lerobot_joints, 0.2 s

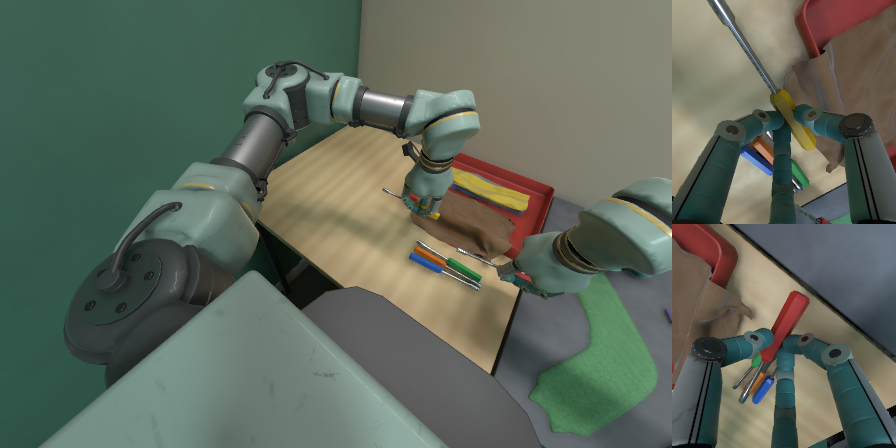R joints 100 31 -95 123 -132 102 58, 458 -92 86, 29 3 -96, -95 -7 -29, 7, tips 0 -20 146, 6 5 146, -6 5 146. L joints 97 34 -93 108 -128 103 42, 515 137 82, 20 0 -98, 98 0 20, 7, tips 0 19 146, 6 -6 147, -6 -6 147. Torso joints 255. Base. Camera 85 49 486, 49 41 -77, 64 -77 0
{"right_j1.pos": 99.6, "right_j2.pos": 30.7, "right_j3.pos": -95.0, "right_j4.pos": 123.4, "right_j5.pos": -132.2, "right_j6.pos": 102.0, "right_j7.pos": 57.9, "right_grip.pos": 5, "right_thumb_x.pos": 0.0, "right_thumb_y.pos": -20.0, "right_thumb_z.pos": 146.0, "right_index_x.pos": 5.6, "right_index_y.pos": 4.6, "right_index_z.pos": 146.2, "right_middle_x.pos": -5.6, "right_middle_y.pos": 5.1, "right_middle_z.pos": 146.2, "left_j1.pos": 97.4, "left_j2.pos": 33.9, "left_j3.pos": -93.5, "left_j4.pos": 108.4, "left_j5.pos": -127.9, "left_j6.pos": 103.4, "left_j7.pos": 42.4, "left_grip.pos": 5, "left_thumb_x.pos": 0.0, "left_thumb_y.pos": 19.1, "left_thumb_z.pos": 146.5, "left_index_x.pos": 5.7, "left_index_y.pos": -5.6, "left_index_z.pos": 146.5, "left_middle_x.pos": -5.5, "left_middle_y.pos": -5.6, "left_middle_z.pos": 146.5, "t1.pos": 255.1, "forward.pos": 0.0, "left.pos": 0.0, "turn_left.pos": 0.0}

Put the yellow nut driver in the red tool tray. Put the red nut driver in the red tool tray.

{"right_j1.pos": 99.8, "right_j2.pos": 33.7, "right_j3.pos": -95.2, "right_j4.pos": 121.2, "right_j5.pos": -131.0, "right_j6.pos": 100.4, "right_j7.pos": 53.3, "right_grip.pos": 0, "right_thumb_x.pos": 0.0, "right_thumb_y.pos": -6.9, "right_thumb_z.pos": 139.9, "right_index_x.pos": -8.6, "right_index_y.pos": -5.2, "right_index_z.pos": 136.2, "right_middle_x.pos": 8.6, "right_middle_y.pos": -5.3, "right_middle_z.pos": 134.9, "left_j1.pos": 97.2, "left_j2.pos": 28.2, "left_j3.pos": -93.3, "left_j4.pos": 100.2, "left_j5.pos": -126.0, "left_j6.pos": 103.5, "left_j7.pos": 39.8, "left_grip.pos": 0, "left_thumb_x.pos": 0.0, "left_thumb_y.pos": 4.3, "left_thumb_z.pos": 139.8, "left_index_x.pos": -9.5, "left_index_y.pos": 5.3, "left_index_z.pos": 134.8, "left_middle_x.pos": 9.9, "left_middle_y.pos": 5.3, "left_middle_z.pos": 134.9, "t1.pos": 255.2, "forward.pos": 0.0, "left.pos": 0.0, "turn_left.pos": 0.0}
